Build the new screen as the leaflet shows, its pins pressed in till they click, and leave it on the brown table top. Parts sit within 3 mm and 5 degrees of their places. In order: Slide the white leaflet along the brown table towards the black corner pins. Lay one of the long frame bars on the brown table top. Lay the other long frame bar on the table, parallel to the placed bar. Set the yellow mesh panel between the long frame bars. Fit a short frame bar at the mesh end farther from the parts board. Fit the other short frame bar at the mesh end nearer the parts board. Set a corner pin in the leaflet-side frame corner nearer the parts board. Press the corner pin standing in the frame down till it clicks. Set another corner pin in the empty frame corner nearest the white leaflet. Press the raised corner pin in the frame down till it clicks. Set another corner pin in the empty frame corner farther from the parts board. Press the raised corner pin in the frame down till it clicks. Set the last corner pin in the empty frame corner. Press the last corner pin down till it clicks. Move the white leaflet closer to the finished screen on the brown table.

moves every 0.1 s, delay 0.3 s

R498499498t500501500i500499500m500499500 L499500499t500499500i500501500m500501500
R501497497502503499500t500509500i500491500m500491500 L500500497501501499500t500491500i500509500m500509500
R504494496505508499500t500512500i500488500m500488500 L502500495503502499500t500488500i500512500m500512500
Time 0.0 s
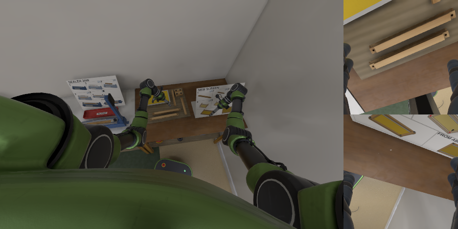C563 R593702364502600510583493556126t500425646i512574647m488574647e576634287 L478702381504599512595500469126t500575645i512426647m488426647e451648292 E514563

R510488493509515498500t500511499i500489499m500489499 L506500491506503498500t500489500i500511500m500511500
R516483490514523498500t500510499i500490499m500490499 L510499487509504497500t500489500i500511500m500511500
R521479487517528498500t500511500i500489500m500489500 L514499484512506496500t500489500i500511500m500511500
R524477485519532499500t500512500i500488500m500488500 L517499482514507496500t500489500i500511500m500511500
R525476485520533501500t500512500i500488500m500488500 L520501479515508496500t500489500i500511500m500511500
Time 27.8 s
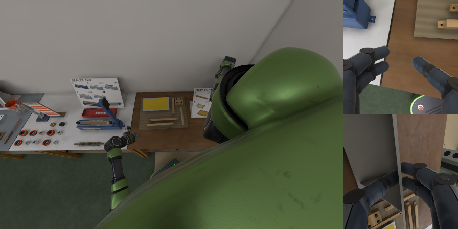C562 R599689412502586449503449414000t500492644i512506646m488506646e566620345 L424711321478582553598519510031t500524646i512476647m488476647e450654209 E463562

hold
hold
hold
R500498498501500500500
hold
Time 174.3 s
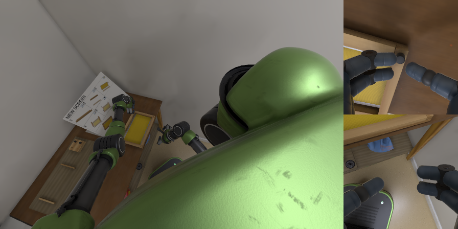C562 R484693317463582544553480582040t500471630i512528630m488528631e570640241 L419709374500600497510503599013t500515628i512486629m488484631e435625278 E463562

hold
R500501499
R500504499e500506501 L500498499e501507498
R500510499e500511501 Le501515496
R500515499e500517501 Le502523494
R500518499e500519501 Le501525494
R500517499e500519501 L500499499e501523495
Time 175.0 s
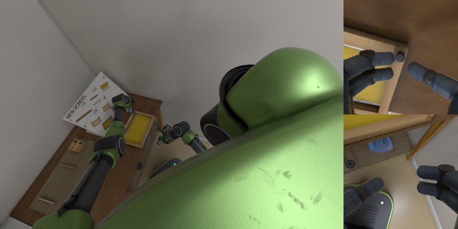C562 R484693317463582544554480582040t500471630i512528630m488528631e570641241 L419707374500600497510503599015t500517629i512484630m488484631e436627277 E463562

R500515499e500516501 L500500499e501519497
R500510499e500511501 Le500512498
hold
hold
hold
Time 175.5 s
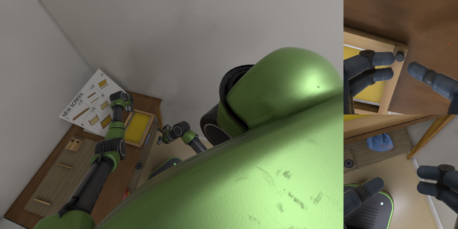C562 R484693317463582544554480582040t500471630i512528630m488528631e570640241 L419701374500600497510503599015t500517629i512484630m488484631e436628275 E463562

L500500500500500501500t500496500i500504500m500505499
L500502501t500495500
L500504501t500495500i500505500m500505499
L500505500t500495500i500505500m500505500
L500505500t500495500i500505500m500504500
L500505499t500495500i500505500m500505500
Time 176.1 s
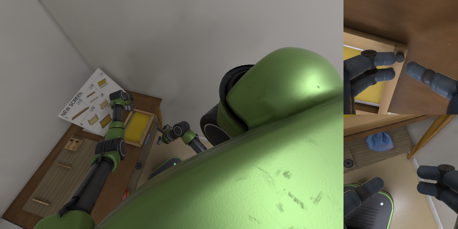C562 R484693317463582544553480582040t500471630i512528630m488528631e570640241 L419700374499600497510503599008t500513629i512488630m488488630e436628276 E463562

L500508499t500496500i500505500m500505500
L500511498t500498498i500502499m500502499
L500513498t500494495i500505497m500505497
L500512498t500490493i500508495m500508495
L500513496t500490494i500508496
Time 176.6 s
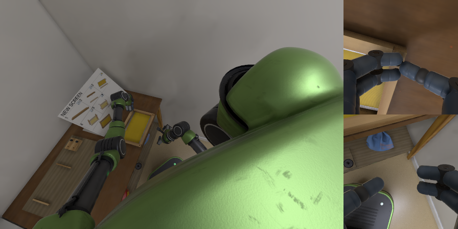C562 R484693317463582544553480582040t500471630i512528630m488528631e570640241 L419702374499600497510503599000t500507629i512494630m488494630e436627276 E463562

L500514495
L500514494
L500509495
L500503495t500493497
L500498496
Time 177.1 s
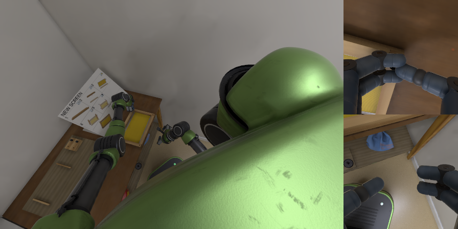C562 R484693317463582544553480582040t500471630i512528630m488528631e569640241 L419706375499600497510503599000t500503625i512497628m488497628e435625278 E463562

L500497497
L500497497t500493496
Lm500506497
Lt500492495
R500499498
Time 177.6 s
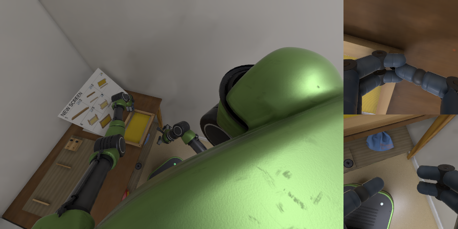C562 R484693317463582544553480582040t500471630i512528630m488528631e570640241 L419705375499600497510503599000t500502626i512497628m488497628e436626277 E463562

hold
Li500507497m500507497
hold
Lt500495497i500505498m500505498
Lt500499500i500501500m500501500
Lt500501501i500499500m500499500
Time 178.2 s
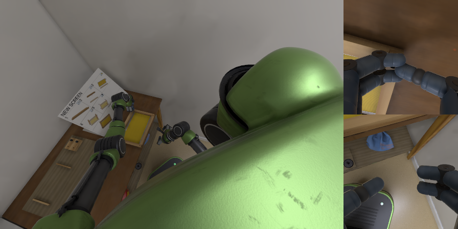C562 R484693317463582544553480582040t500471630i512528630m488528631e570640241 L419705374499600497510503599000t500503627i512497630m488497630e436626277 E463562

Lt500502502i500498501m500498501
Lt500501500i500499500m500499500
hold
Lm500501500
Li500501500
Li500501500
L500498499t500505501i500495500m500496500
L500495499t500511501i500489500m500489500
L500490499t500513501i500487500m500487500
L498485496502501501500
L493480488508502502500
L486480476515505505500
L478487462523507507500
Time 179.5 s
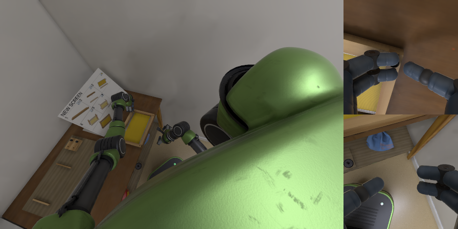C562 R484693317463582544553480582040t500471630i512528630m488528631e570640241 L419704374499600497510503599010t500514629i512487630m488487630e436626277 E463562

L471494452528509510500
L467499445530509512500
L463500442528508514500
L461500442523506513500
L460500443516505512500
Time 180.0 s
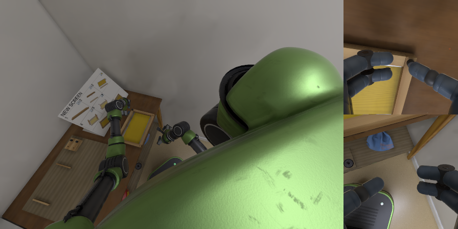C562 R484693317463582544553480582040t500471630i512528630m488528631e570640241 L413698365492598520518482597019t500518629i512483630m488482630e438643254 E463562

L459499445509503510500
L459497446504501509500
L458496447499501509500
L457495448497502509500
L455494450495506510500
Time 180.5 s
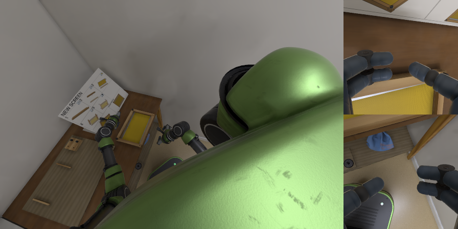C562 R484693317463582544553480582040t500471630i512528630m488528631e570640241 L397697342480585549533459585019t500518629i512482630m488482630e443653224 E463562

L453493452494510512500
L450493455492515514500
L447493460490518515500
L443494466486520512500
L439496473481520506500
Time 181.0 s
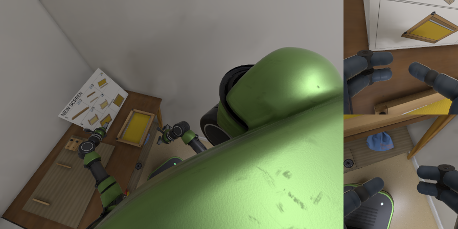C562 R484693317463582544553480582040t500471630i512528630m488528631e570641241 L378695321471583548543467584019t500518629i512482630m488482630e446654217 E463562

L436500482474517497500
L436503489470512490500
L442504495470507485500
L450504499472503483500
L462503501476501485500
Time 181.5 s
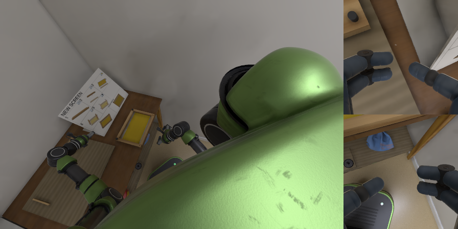C562 R484693317463582544553480582040t500471630i512528630m488528631e570640241 L354694307472588538568490572019t500518629i512482630m488482630e429651226 E463562

L472501501481500489500
L485500500488500493500
L494499500
hold
hold
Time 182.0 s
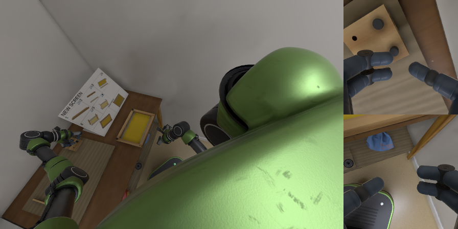C562 R484693317463582544553480582040t500471630i512528630m488528631e571640241 L334697305494600503572502569019t500518629i512482630m488482630e398630245 E463562

hold
hold
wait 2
L501499501
hold
hold
